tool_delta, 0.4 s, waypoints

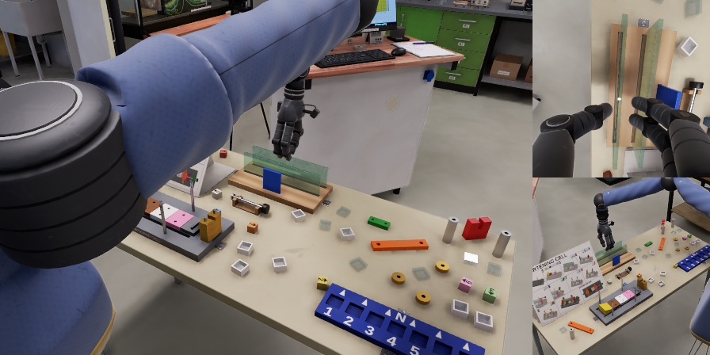R 81 615 1143, -5 100 -8, -51 -10 -85, 27, tips 0 -26 176, 15 25 178, -15 24 178. Base. Camera 727, 1 53 85, 100 -2 0

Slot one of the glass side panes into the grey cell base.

R500498519500500500487t500507500i500494500m500492500
